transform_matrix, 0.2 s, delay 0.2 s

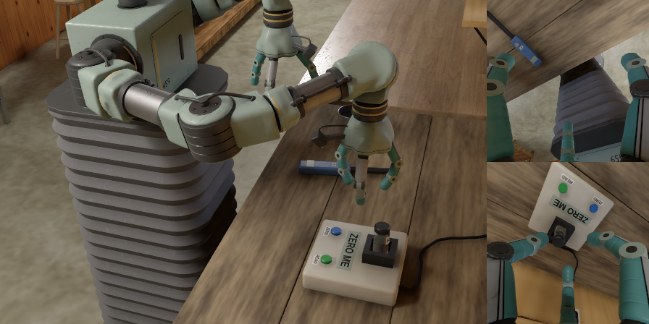R 597 -227 204, 0 -1 -100, 0 100 -1, 59, tips 0 -38 146, 32 19 147, -33 19 147. L 381 -47 290, 0 0 -100, 0 -100 0, 142, tips 0 82 147, 71 -41 147, -71 -41 147. Camera 732 -1146 850, -32 78 -54, 94 34 -6
right matrix: -1.000 -0.002 -0.002 0.597 -0.002 1.000 -0.006 -0.227 0.002 -0.006 -1.000 0.204; gripper: 0.059; thumb: 0.000 -0.038 0.146; index: 0.032 0.019 0.147; middle: -0.033 0.019 0.147
left matrix: 1.000 0.001 -0.002 0.381 0.001 -1.000 0.001 -0.047 -0.002 -0.001 -1.000 0.290; gripper: 0.142; thumb: 0.000 0.082 0.147; index: 0.071 -0.041 0.147; middle: -0.071 -0.041 0.147

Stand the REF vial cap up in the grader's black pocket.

done
